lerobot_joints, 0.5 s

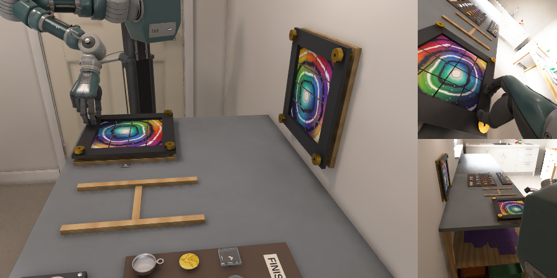R joints 60 101 -83 129 38 -64 92, 378 -433 48, 1 0 -100, 72 -69 1, 41, tips 18 22 124, 24 78 125, 7 78 125, -10 40 66, -21 39 60. Torso joints 659. Base. Camera 1304 -777 452, -66 59 -46, 66 75 2
{"j1.pos": 59.6, "j2.pos": 100.8, "j3.pos": -83.2, "j4.pos": 129.1, "j5.pos": 38.2, "j6.pos": -63.6, "j7.pos": 91.6, "grip.pos": 43, "thumb_x.pos": 18.2, "thumb_y.pos": 22.1, "thumb_z.pos": 123.8, "index_x.pos": 23.6, "index_y.pos": 78.0, "index_z.pos": 125.4, "middle_x.pos": 6.8, "middle_y.pos": 77.9, "middle_z.pos": 125.3, "ring_x.pos": -9.6, "ring_y.pos": 40.3, "ring_z.pos": 65.7, "little_x.pos": -21.1, "little_y.pos": 38.9, "little_z.pos": 59.6, "t1.pos": 658.6, "forward.pos": 0.0, "left.pos": 0.0, "turn_left.pos": 0.0}

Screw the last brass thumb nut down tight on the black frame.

{"j1.pos": 59.2, "j2.pos": 102.8, "j3.pos": -83.5, "j4.pos": 128.6, "j5.pos": 38.5, "j6.pos": -61.2, "j7.pos": 90.3, "grip.pos": 48, "thumb_x.pos": 9.2, "thumb_y.pos": 15.8, "thumb_z.pos": 123.6, "index_x.pos": 23.6, "index_y.pos": 78.6, "index_z.pos": 125.0, "middle_x.pos": 6.8, "middle_y.pos": 78.5, "middle_z.pos": 125.1, "ring_x.pos": -9.6, "ring_y.pos": 40.3, "ring_z.pos": 64.9, "little_x.pos": -20.9, "little_y.pos": 39.0, "little_z.pos": 59.7, "t1.pos": 658.6, "forward.pos": 0.0, "left.pos": 0.0, "turn_left.pos": 0.0}
